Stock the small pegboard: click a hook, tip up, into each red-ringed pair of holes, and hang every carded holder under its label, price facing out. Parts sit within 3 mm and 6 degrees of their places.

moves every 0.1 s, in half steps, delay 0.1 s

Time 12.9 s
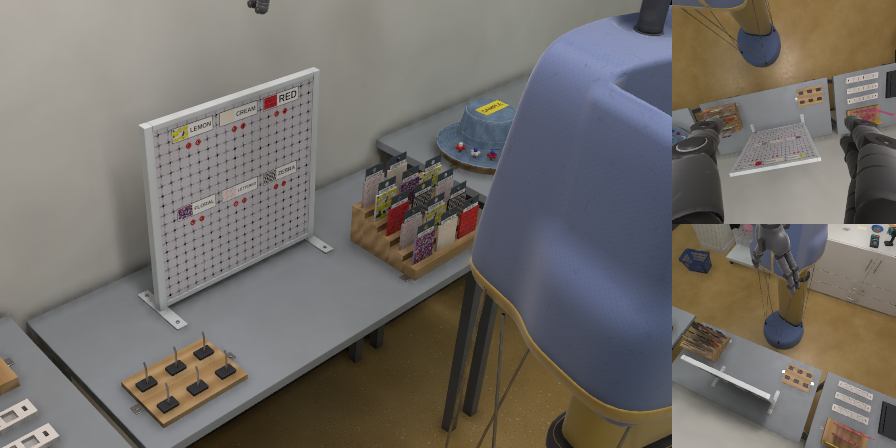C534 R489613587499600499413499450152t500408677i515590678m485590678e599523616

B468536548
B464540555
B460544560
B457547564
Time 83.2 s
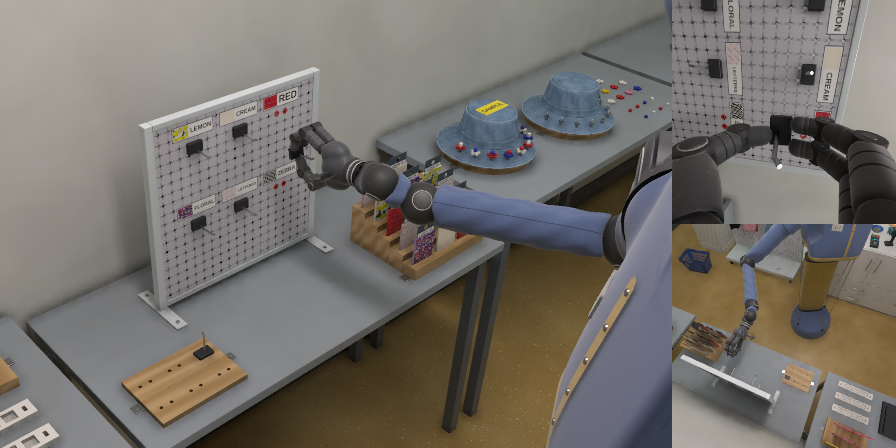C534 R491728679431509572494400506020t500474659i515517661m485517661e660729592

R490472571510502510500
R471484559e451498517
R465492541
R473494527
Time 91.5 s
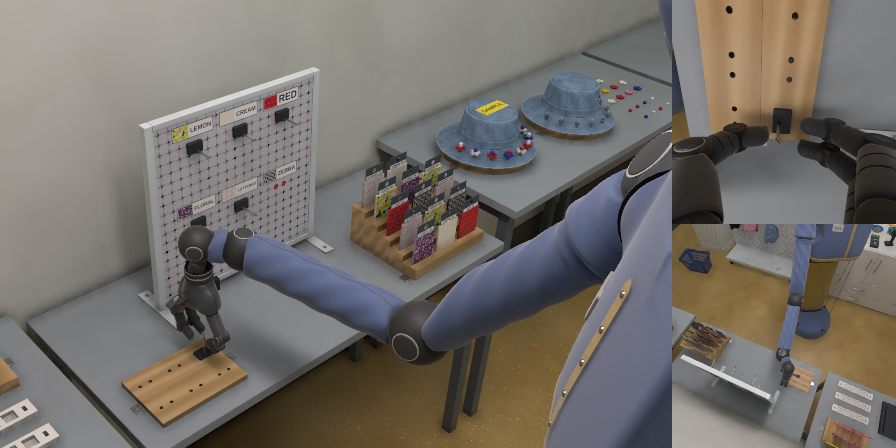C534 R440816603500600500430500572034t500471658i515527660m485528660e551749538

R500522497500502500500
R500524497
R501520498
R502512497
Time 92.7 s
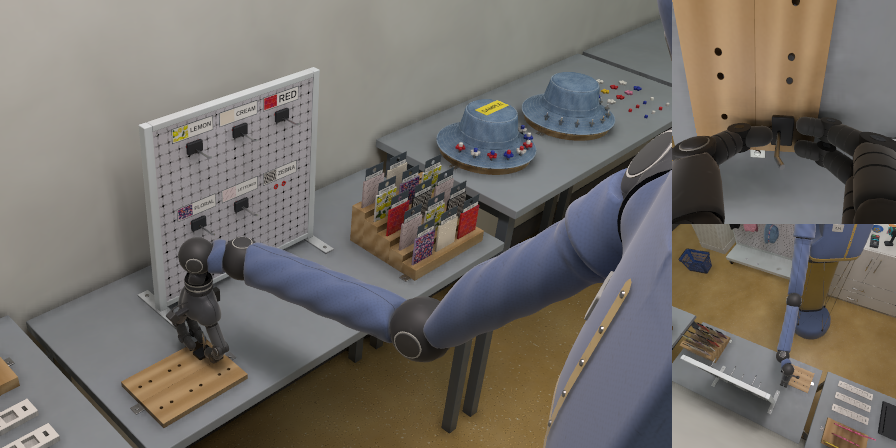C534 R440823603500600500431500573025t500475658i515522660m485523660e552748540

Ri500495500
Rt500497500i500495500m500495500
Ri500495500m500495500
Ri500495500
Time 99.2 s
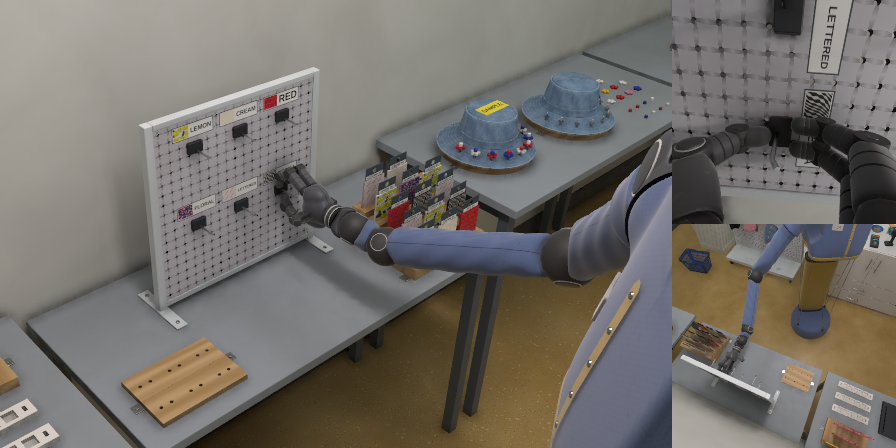C534 R478774704431503573498400501021t500474657i515517658m485517658e628740588

R504496495
R505494491e505496504
R506494489t500510496m500491497
hold
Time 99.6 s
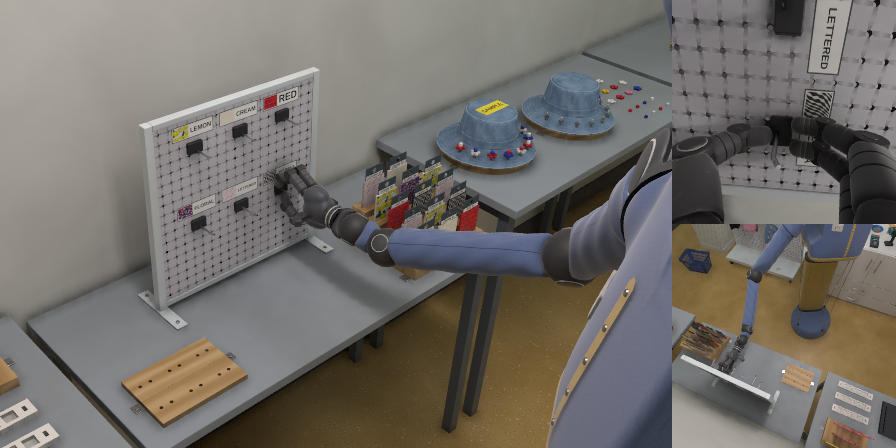C534 R479774704431502573498400501020t500474659i515517660m485517660e630739589

hold
hold
R508496486t500506497i500496498m500496498
R515496481t500500499i500501500m500501500
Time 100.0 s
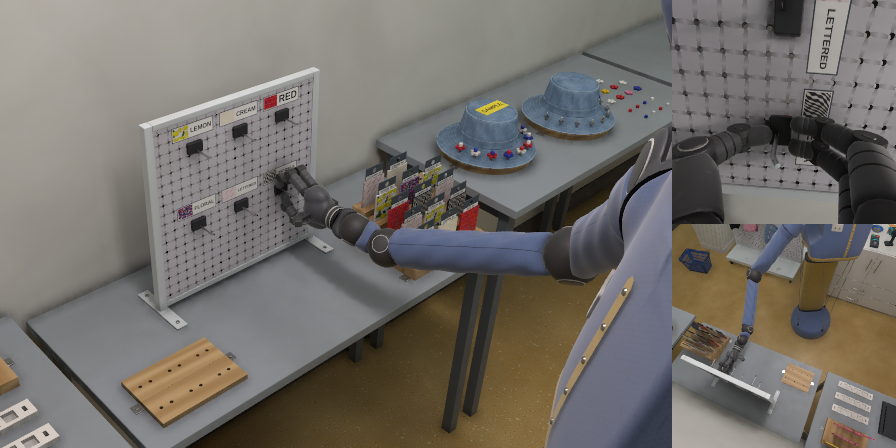C534 R479774703431502573498400501020t500474660i515516661m485516661e631739588

R526496470t500498500i500502500m500502500
R537494460t500490501i500512501m500512501
R549496447t500493500i500512500m500512500
R558498439t500497499
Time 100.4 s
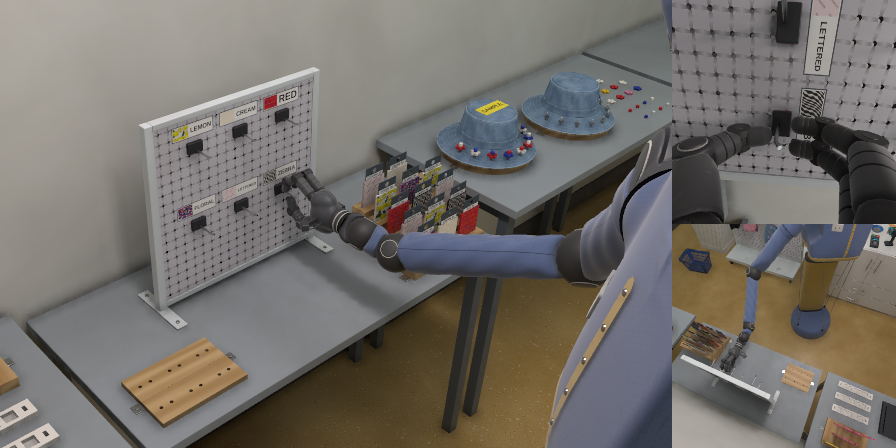C534 R486773696431503573498400501028t500471659i515521661m485521661e642740586

R554498441t500501499m500504499e563496488
R543496452i500501500
R529498467
R519498479
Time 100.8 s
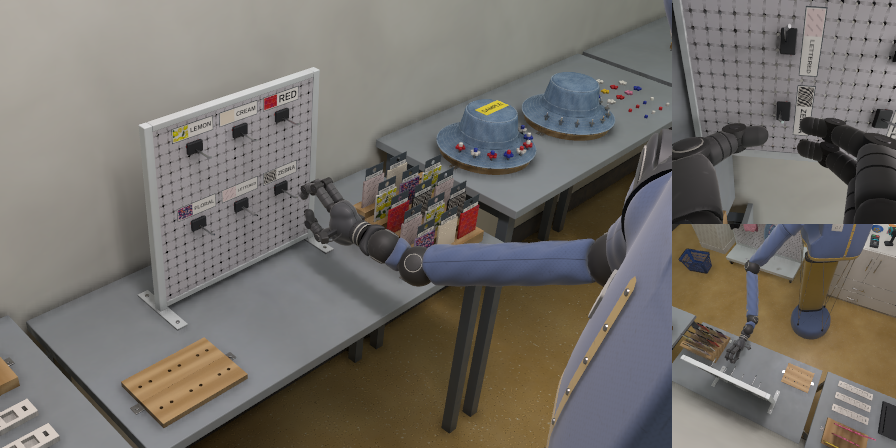C534 R496774685431503572498400501035t500470658i515528660m485527660e655739584

R509496489
hold
hold
hold
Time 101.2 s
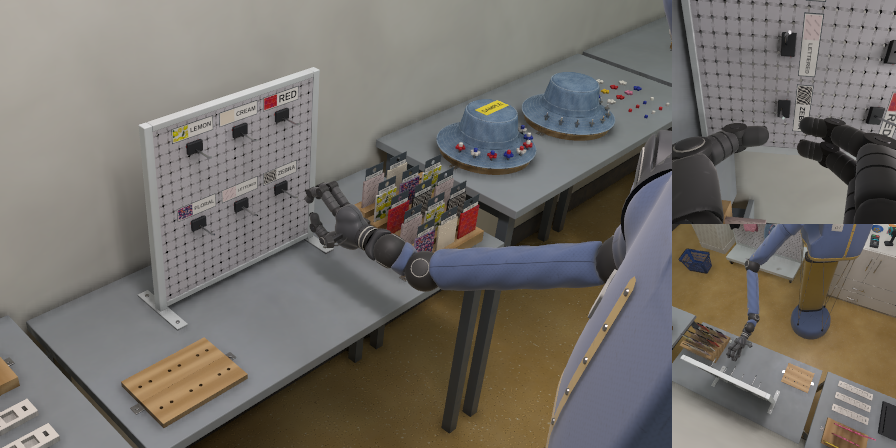C534 R498774683431502573498400501034t500471658i515527660m485527660e656739584

Rt500493508i500508507m500508507
Rt500477517i500527517m500527517
Rt500456520i500549519m500549519
Rt500451512i500554510m500554511
Rt500463503
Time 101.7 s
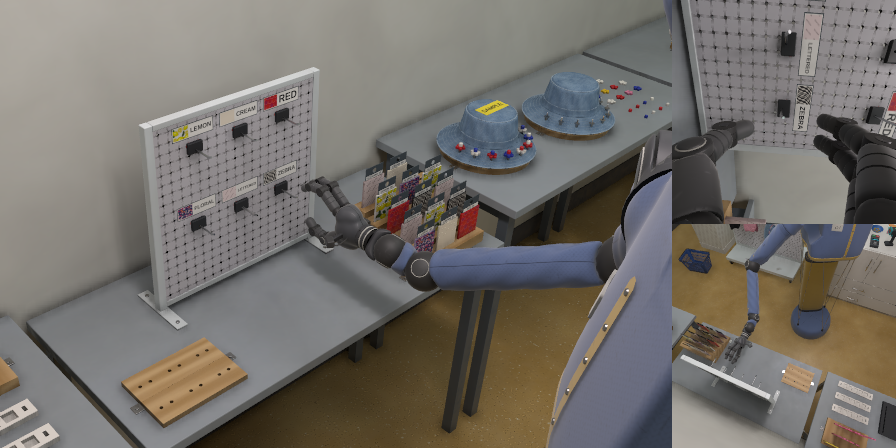C534 R498774683431502573498400501119t500431679i515572681m485572680e656739584

Rt500477497i500519497m500519497
Ri500506499m500505499
hold
R502496497499500502500t500504499i500495500m500496500
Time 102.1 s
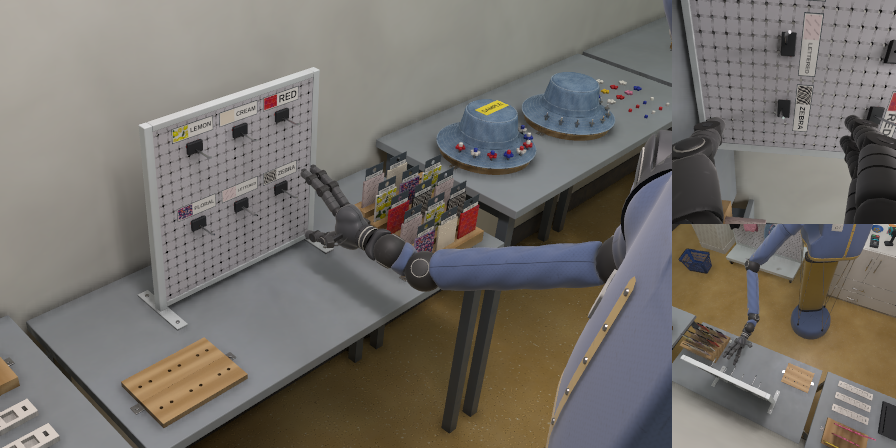C534 R498774683431502573498400501152t500408677i515591678m485591678e656739584

R508496496496500505500t500512500i500488500m500488500
R516496492492500507500t500512500i500489500
R530498488486502514500t500511500i500489500m500490500
R542500485480502522500t500507500i500489500m500490500
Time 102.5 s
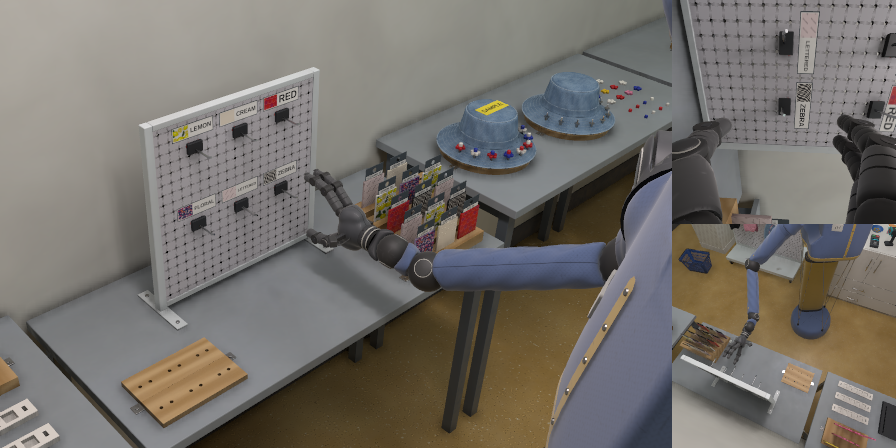C534 R502774683431503573504400508134t500421677i515578678m485578678e659739582

R548504482477502525500t500506500i500489500m500489500
R551504481476502527500t500505500i500489500m500489500e538510474
R551502481475502529500t500506500i500489500m500490500
R551502481475502529500t500507500i500489500m500489500
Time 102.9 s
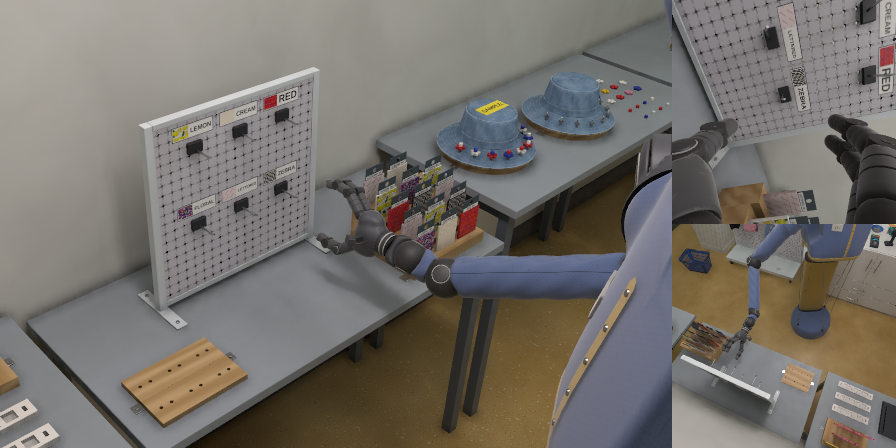C534 R512776679432503573524407527114t500429677i515565678m485565678e669741576

R551502481476502527500t500507500i500489500m500489500
R551502481476502527500t500508500i500496500m500490500
R551502481475502529500t500508500i500496500m500496500
R551504481475502529500t500509500i500497500m500497500e536506465
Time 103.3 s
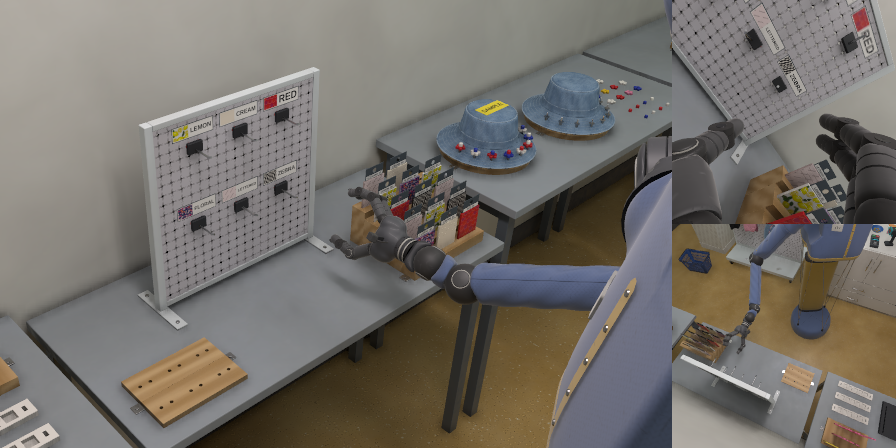C534 R522777676432503573541419542097t500436677i515556678m485555678e676743569

R551502481476502527500t500498500i500499500m500499500
R551504481476502527500t500501500i500496500m500495500
R551502481476502527500t500501500i500499500m500499500
R551502481476502527500t500506500
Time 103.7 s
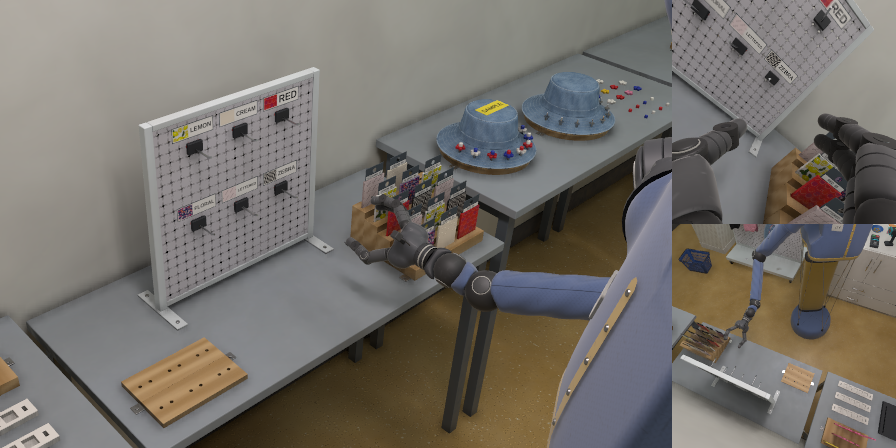C534 R535778672432504574558442557090t500440677i515553678m485552678e687745558

R551502481476502527500e533504462
R551502481475502529500i500497500m500498500e533502462
R551502484475502529500t500507499i500493499m500493499
R549504483476502527500t500501500i500499500m500499500
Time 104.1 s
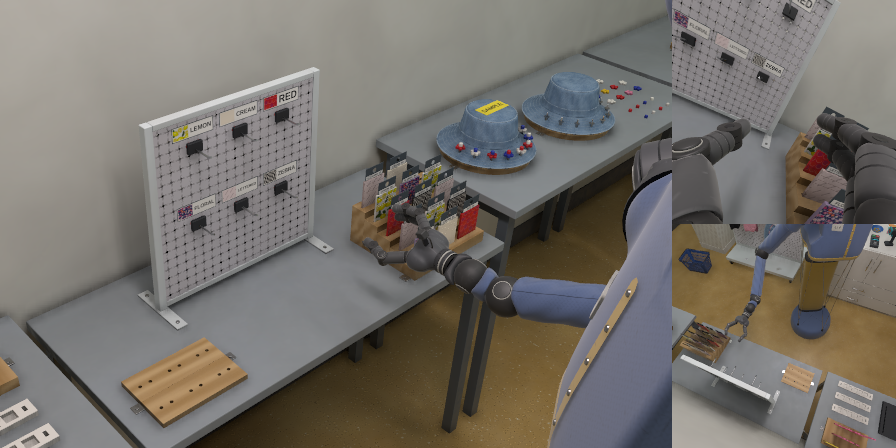C534 R546780668432504574569468565083t500446677i515551678m485550678e694746549

R551504481476502527500i500502500m500503500
R554504484475502526500t500498500m500505500
R559506490475502526500e530496465
R564510497476500527500e530494468
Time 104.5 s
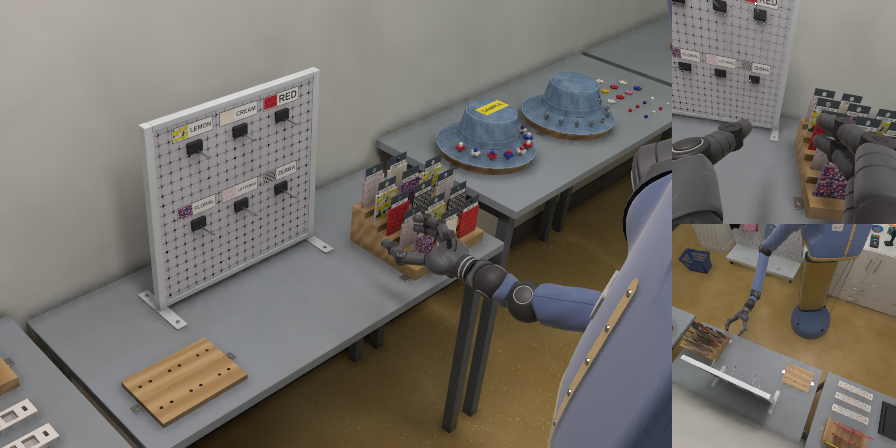C534 R558782665433505574574496568084t500446677i515552678m485553678e702746539

R570516517483500522500e525490481
R575522537489502514500e518486496
R576526555494502508500e513484513
R576532565
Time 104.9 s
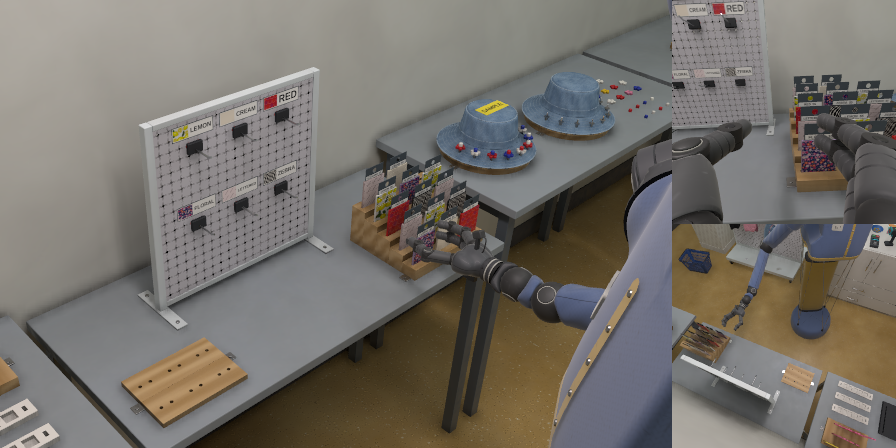C534 R575787673432504573573512567084t500446677i515552678m485553678e706743537

R575530570
R575528570
R573528568e494486536
R575530570e491486541
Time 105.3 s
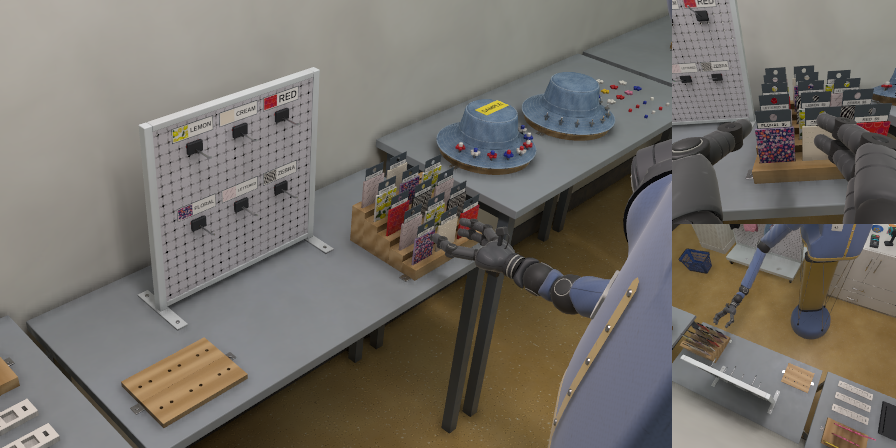C534 R591794689432504573573512567084t500446677i515552678m485553678e707740543

R575528570
R575530567
R569528565
R566524562
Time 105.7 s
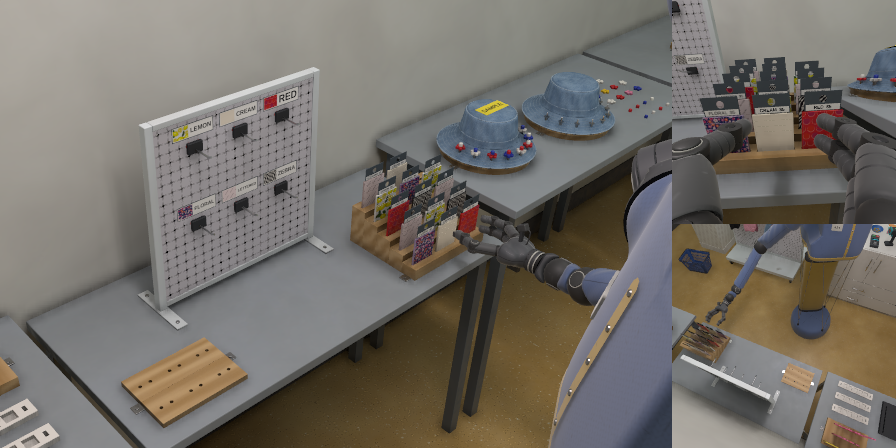C534 R608801705432504573573512567084t500446677i515552678m485553678e703739551

R556520552e472492544
R543514539
R529510525
R517504514
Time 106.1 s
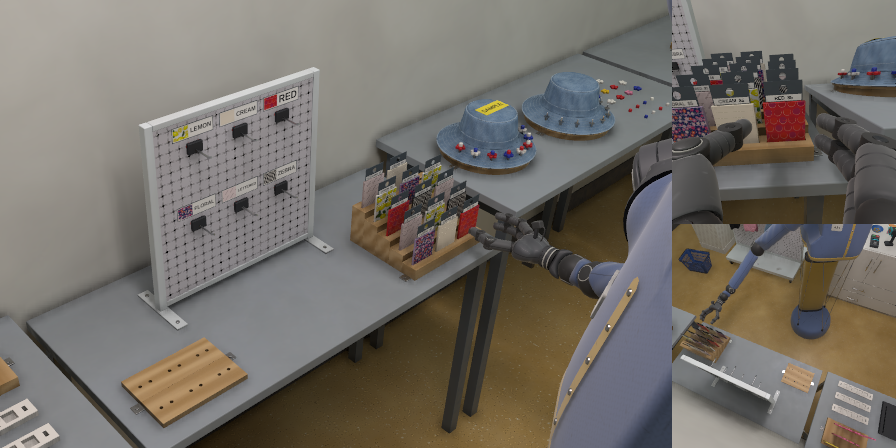C534 R618806714432504573573512567084t500446677i515552678m485553678e699737558

hold
hold
hold
hold
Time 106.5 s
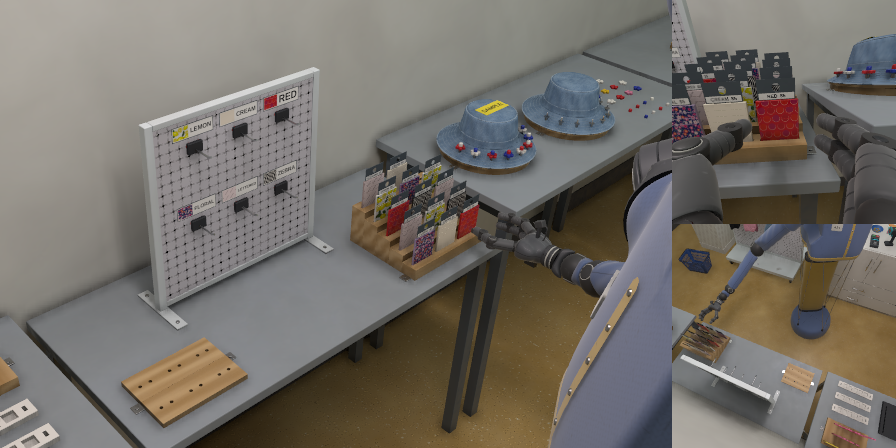C534 R619806715432504574574512567084t500446677i515552678m485553678e699737558

hold
hold
hold
R497498500
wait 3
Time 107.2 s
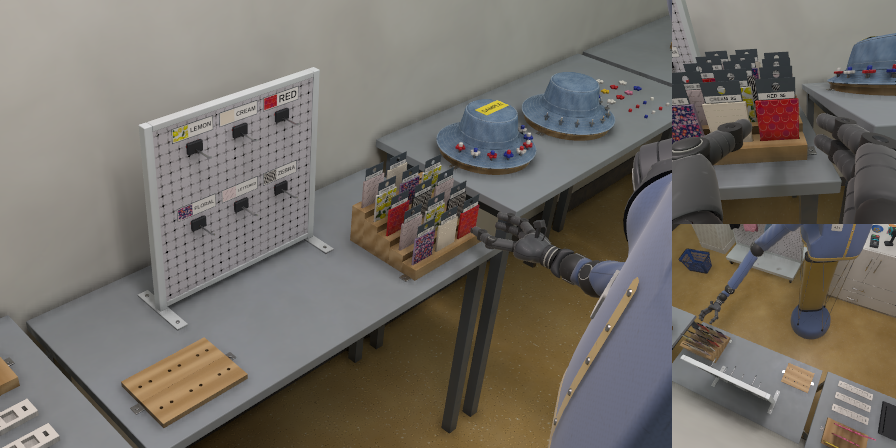C534 R618806715432504574574512567084t500446677i515552678m485553678e698738558

R495496503
R486498512
R475498521
R469500529500500497500
R468498531
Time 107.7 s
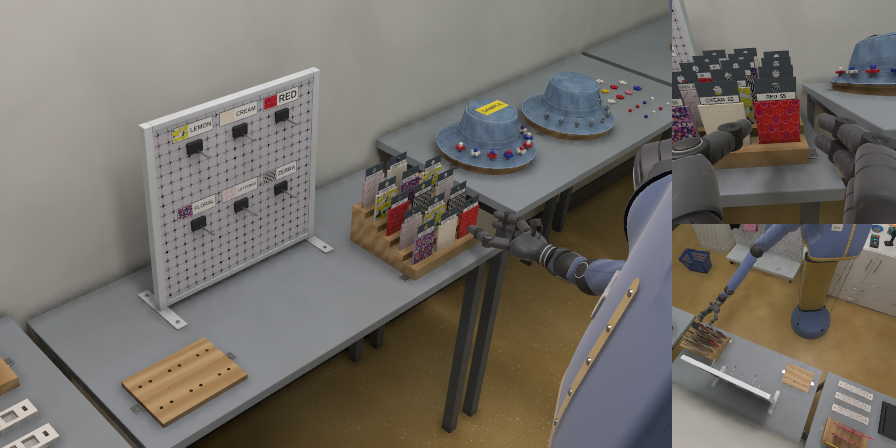C534 R615807719432504574573512567084t500446677i515552678m485553678e693738563

R473498524498498499500
R482496516
R490494510
R495490506
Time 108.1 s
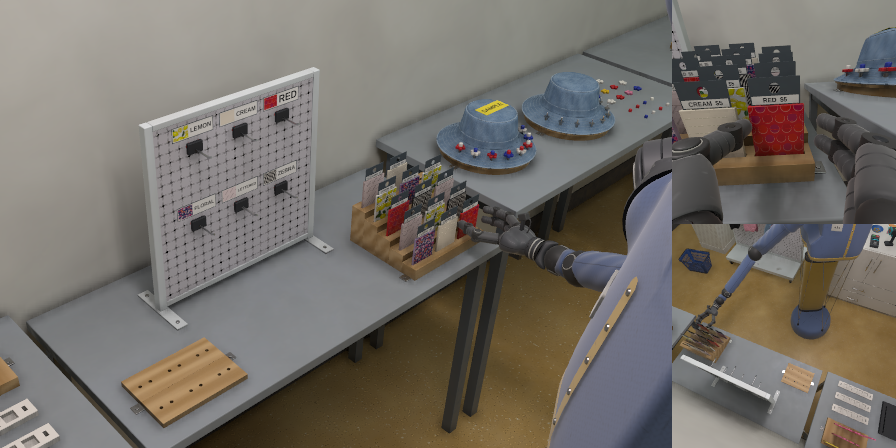C534 R609807725432505573573512567084t500446677i515552678m485553678e688738567

R496486505
R496484505
R496486505
R493490505
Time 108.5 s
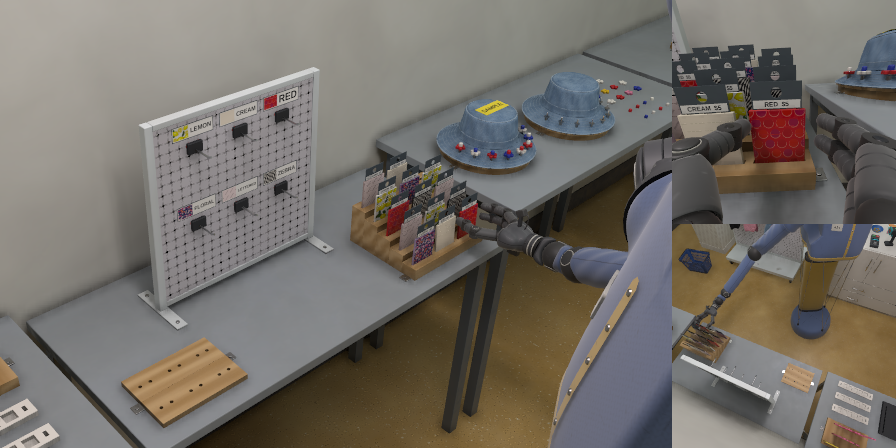C534 R609805726432505573573512568085t500445677i515552678m485553678e688737568

R493492505t500501500
R496494502
hold
hold
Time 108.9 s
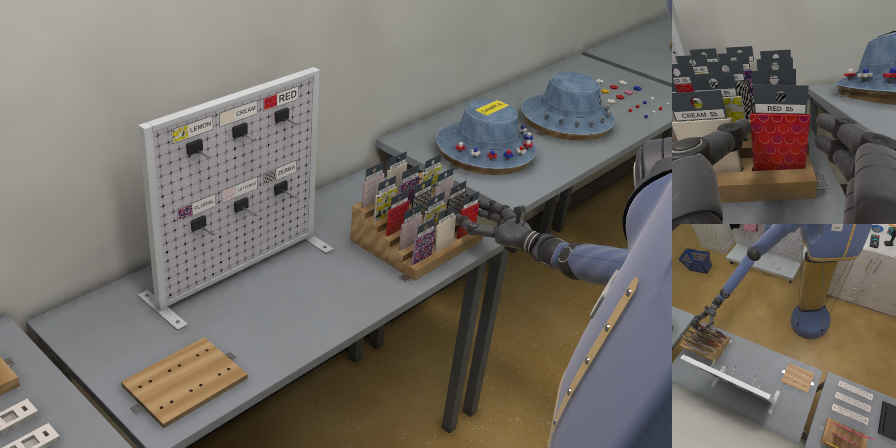C534 R607804727432506573573512567085t500445677i515552678m485553678e687737569

R500496497
hold
Rt500505500i500495500m500495500
hold
Rt500501500m500495500
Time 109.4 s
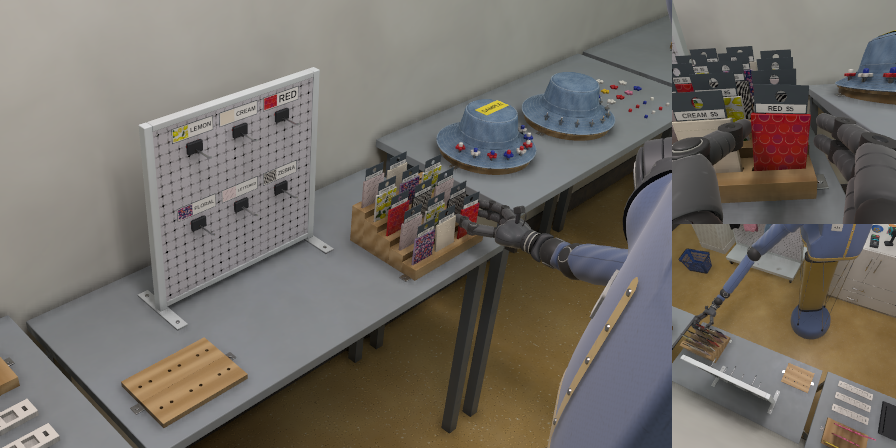C534 R607804727432506573573512567081t500447677i515551678m485551678e687737569

Rt500498500i500495500m500495500
Ri500495500m500495500
Ri500495500m500495500
Ri500495500m500495500
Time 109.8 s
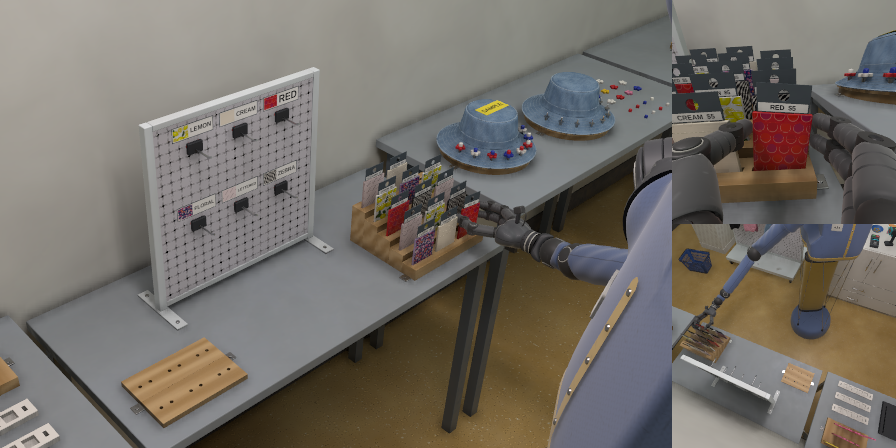C534 R607804727432506573573512567075t500447677i515544678m485545678e687737569

Ri500495500m500495500
Ri500499500m500495500
Rt500504500i500499500m500499500
Rt500506500i500498500m500499500
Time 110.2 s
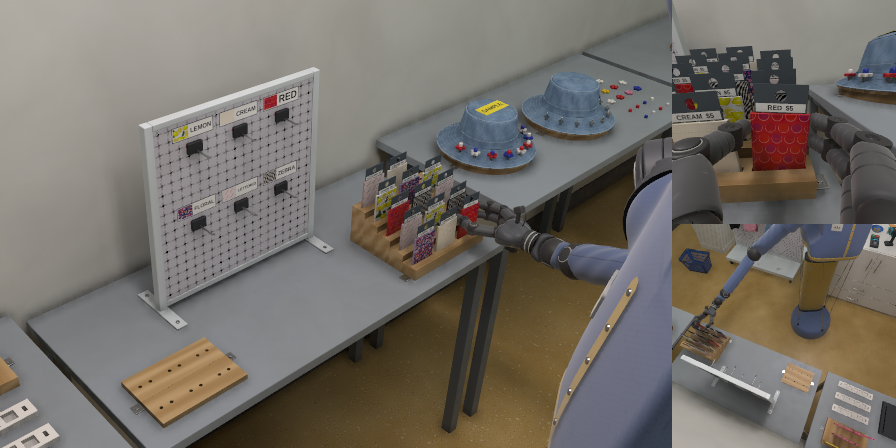C534 R607804727432506573573512567074t500446677i515542678m485542678e687737569

hold
Ri500497499m500497499
Ri500496499m500496499
hold
hold
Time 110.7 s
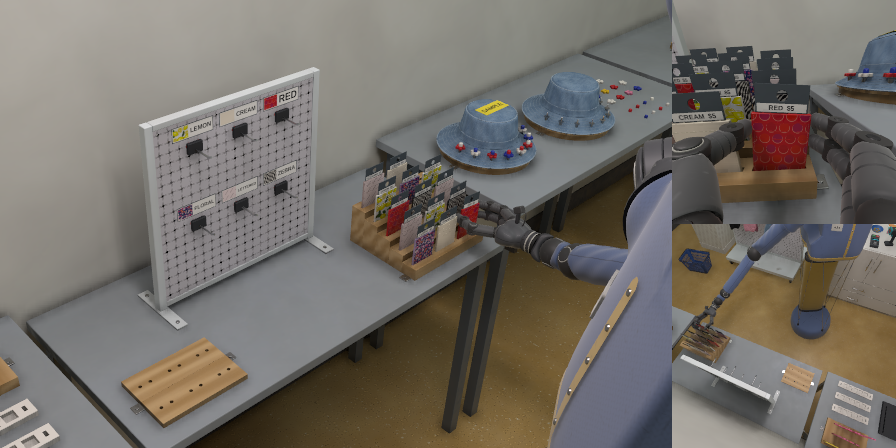C534 R607804727432506573573512567073t500448677i515542678m485543678e687737569

hold
hold
R502494497
hold
hold
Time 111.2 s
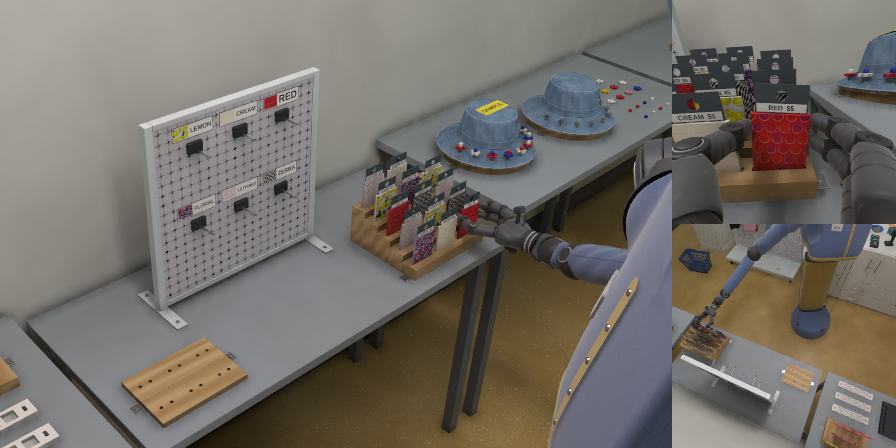C534 R608804727432506573573512567073t500448677i515542678m485543678e688737569

R500496497
hold
R500494497
R500482497
R500466497
R501440498e528478504
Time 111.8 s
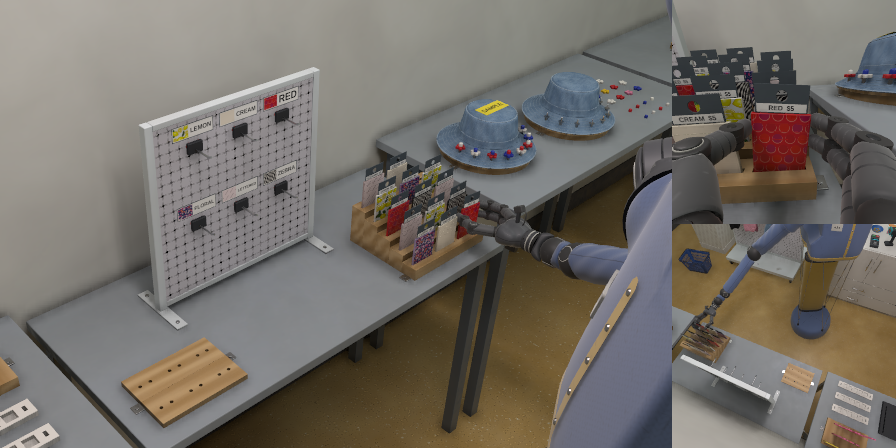C534 R607802727432506573573512567073t500448677i515542678m485543678e690736568

R501418498e539468505
R493412505e531468509
R484416510e518472516
R471430508e508480516
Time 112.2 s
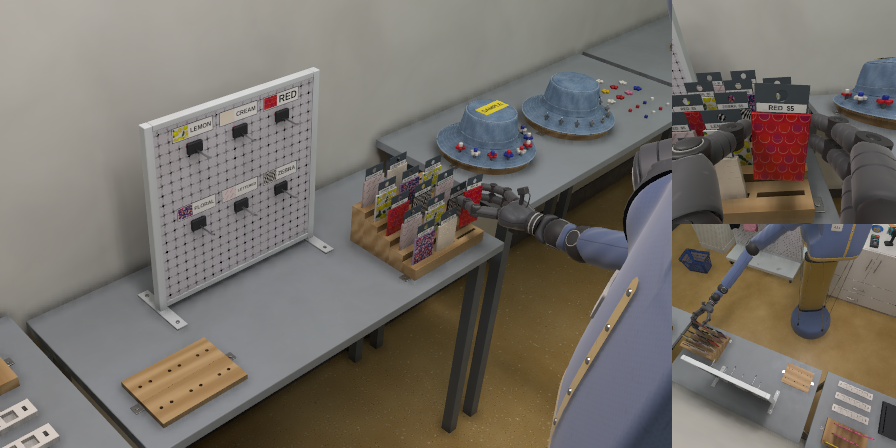C534 R607788728432506573573512567072t500448677i515542678m485543678e698730568

R461442495e503488510
R445450467e506500492
R432454441e511508480
R427458427e511512476
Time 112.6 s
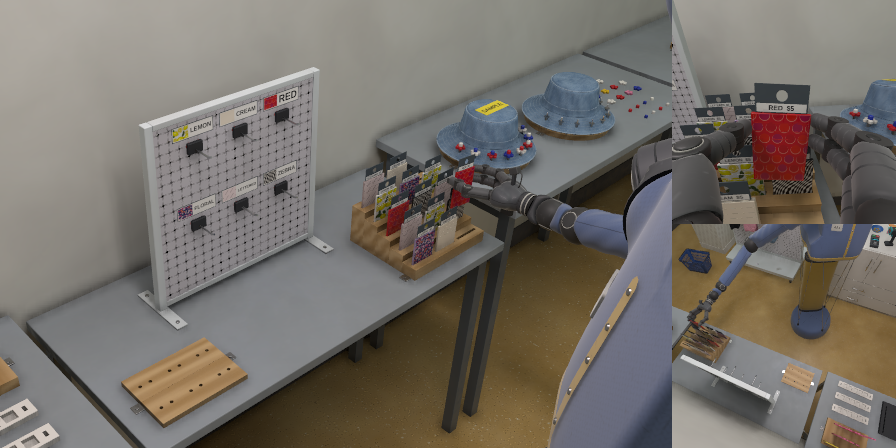C534 R598775726432506573573512567072t500448677i515542678m485543678e702727568

R426458426502500501500e506514477
R425458428e501514480
R423458426e498514483
R423458426e496514486
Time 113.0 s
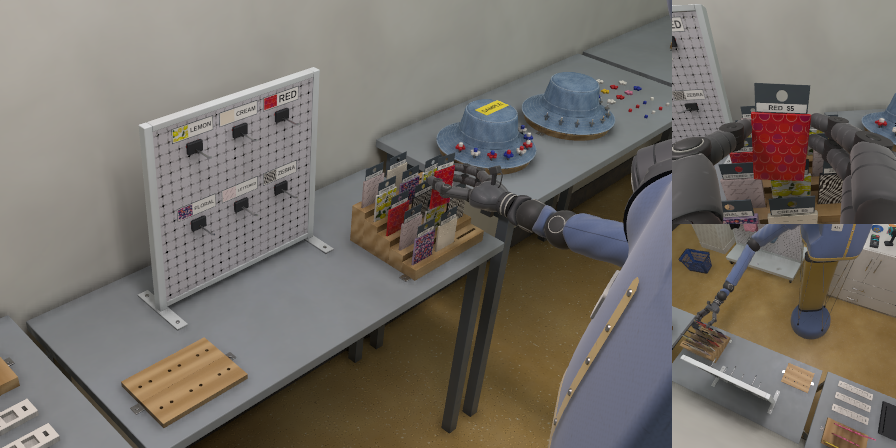C534 R580765708433506574574512567072t500448677i515542678m485543678e705730561

R423458426e494516488
R426458426e490518490
R426458426e486518492
R423456426e482518494
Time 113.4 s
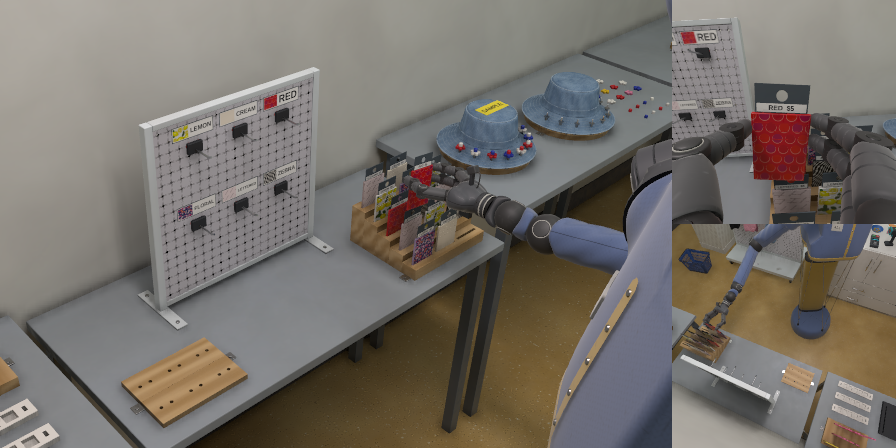C534 R565757694433506574574512567072t500448677i515542678m485543678e704733558

R422456431e476520499
R413460449e460524512
R404462470503498500500e440526527
R398466490507498498500e426524538
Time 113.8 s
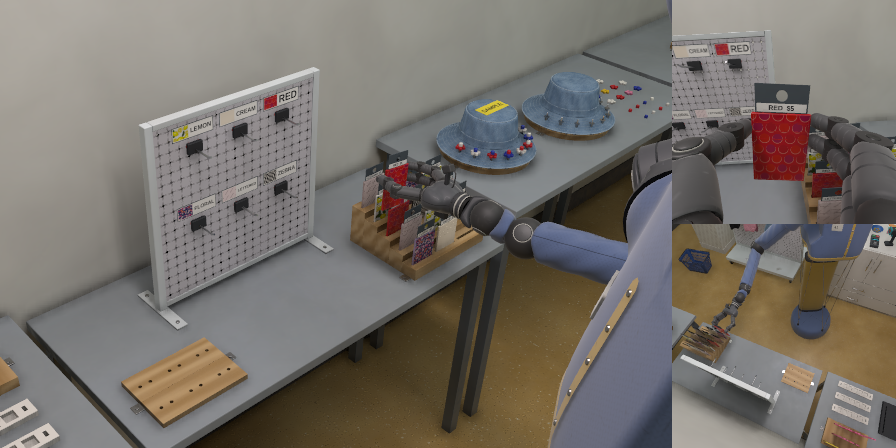C534 R544747679432505573573511567072t500448677i515542678m485543678e695739559

R394468505507498498500e417522544
R395468514507500498500e412518547
R396468515507500498500e409514548
R401470516507498498500e408512542
